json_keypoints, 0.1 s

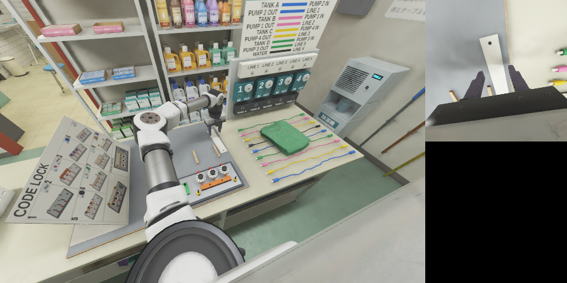R 809 -259 60, 1 0 -100, 7 -100 0, 53. Base. Camera 244 -29 630, 64 -24 -73, -36 -93 0
{"arm": {"points": [808.6, -258.5, 180.1, 806.7, -222.4, 60.0, 811.9, -294.9, 60.1]}, "base": [0.0, 0.0, 0.000]}

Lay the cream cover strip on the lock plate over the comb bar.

{"arm": {"points": [807.5, -258.0, 155.7, 805.5, -221.7, 35.6, 810.6, -294.3, 35.7]}, "base": [-0.1, 0.2, 0.000]}
